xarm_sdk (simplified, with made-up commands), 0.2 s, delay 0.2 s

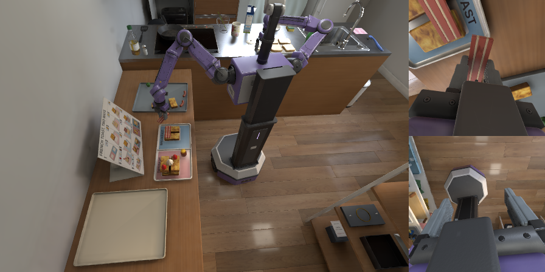R 379 -191 278, 0 0 -100, 0 -100 0, 94. L 47 631 80, 0 0 -100, 68 73 0, 31. Base. Camera -865 604 1044, 57 -17 -80, -25 -97 2
right.set_servo_cartesian([378.6, -190.9, 278.3, 180.0, 0.0, 0.1])
right.set_gripper_position(850)
left.set_servo_cartesian([47.4, 630.7, 80.4, 179.9, 0.1, 137.2])
left.set_gripper_position(279)
base.move(0.0, 0.0, 0.0)

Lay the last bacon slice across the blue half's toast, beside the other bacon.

right.set_servo_cartesian([378.5, -190.9, 278.2, 180.0, -0.1, 0.1])
left.set_servo_cartesian([-19.2, 592.6, 83.0, 180.1, 0.2, 156.5])
left.set_gripper_position(269)
